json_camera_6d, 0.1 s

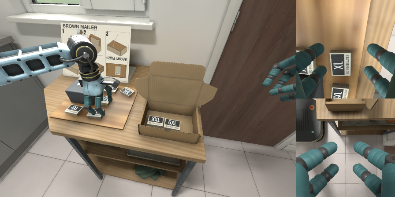R 345 -24 350, -39 62 69, 20 -67 72, 21, tips 19 -19 131, 19 19 131, -19 19 131, -19 -19 131. L -182 27 516, 1 73 68, -14 67 -72, 58, tips 19 37 131, 19 -37 131, -19 -37 131, -19 36 131. Base. Head 11 43. Camera 458, 0 -73 -68
{"right": {"position": [0.345, -0.024, 0.350], "rotation": [-0.902, -0.410, -0.137, 0.196, -0.671, 0.715], "gripper": 0.021, "thumb": [0.019, -0.019, 0.131], "index": [0.019, 0.019, 0.131], "middle": [-0.019, 0.019, 0.131], "ring": [-0.019, -0.019, 0.131]}, "left": {"position": [-0.182, 0.027, 0.516], "rotation": [0.989, 0.090, -0.113, -0.144, 0.674, -0.725], "gripper": 0.058, "thumb": [0.019, 0.037, 0.131], "index": [0.019, -0.037, 0.131], "middle": [-0.019, -0.037, 0.131], "ring": [-0.019, 0.036, 0.131]}, "base": [0.000, 0.000, 0.000], "head": [0.201, 0.749]}

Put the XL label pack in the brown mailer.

{"right": {"position": [0.344, -0.024, 0.350], "rotation": [-0.902, -0.410, -0.137, 0.196, -0.671, 0.715], "gripper": 0.022, "thumb": [0.019, -0.019, 0.131], "index": [0.019, 0.019, 0.131], "middle": [-0.019, 0.019, 0.131], "ring": [-0.019, -0.019, 0.131]}, "left": {"position": [-0.224, 0.030, 0.537], "rotation": [0.992, 0.082, -0.092, -0.123, 0.674, -0.729], "gripper": 0.058, "thumb": [0.019, 0.037, 0.131], "index": [0.019, -0.037, 0.131], "middle": [-0.019, -0.037, 0.131], "ring": [-0.019, 0.037, 0.131]}, "base": [0.000, 0.000, 0.000], "head": [0.201, 0.749]}
